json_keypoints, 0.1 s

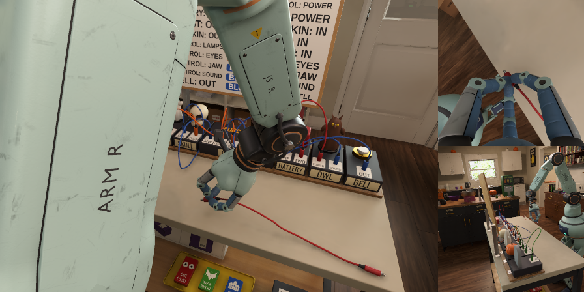R 336 27 70, 3 49 -87, 38 -81 -44, 2, tips 0 -7 142, 10 2 143, -10 1 143. Base. Camera -41 -135 491, 77 30 -56, 36 -93 0
{"arm": {"points": [331.6, -30.9, 174.7, 331.4, 36.4, 74.7, 339.8, 18.4, 65.0], "thumb": [0.0, -6.8, 141.5], "index": [9.9, 1.9, 143.1], "middle": [-10.2, 0.7, 143.1]}, "base": [0.0, 0.0, 0.000]}

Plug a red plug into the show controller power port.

{"arm": {"points": [331.9, -19.1, 199.9, 338.1, 34.0, 92.0, 348.7, 17.9, 86.5], "thumb": [0.0, -0.1, 137.7], "index": [-7.1, -4.1, 132.1], "middle": [8.8, -4.5, 131.7]}, "base": [0.0, 0.1, 0.000]}
